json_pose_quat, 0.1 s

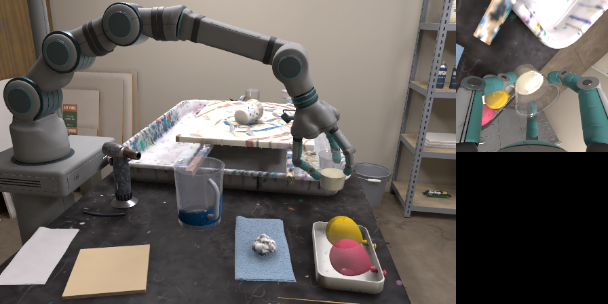R 857 -45 142, 43 9 -90, 88 19 44, 70, tips 0 -44 179, 39 22 179, -40 23 179. Camera 732 -948 486, -15 93 -33, 99 16 1
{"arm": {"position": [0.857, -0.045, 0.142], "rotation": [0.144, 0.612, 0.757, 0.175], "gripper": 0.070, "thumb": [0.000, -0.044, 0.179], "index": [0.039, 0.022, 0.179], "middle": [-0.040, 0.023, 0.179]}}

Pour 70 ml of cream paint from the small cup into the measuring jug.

{"arm": {"position": [0.842, -0.048, 0.180], "rotation": [0.142, 0.618, 0.754, 0.174], "gripper": 0.055, "thumb": [0.000, -0.036, 0.176], "index": [0.029, 0.016, 0.176], "middle": [-0.029, 0.017, 0.176]}}
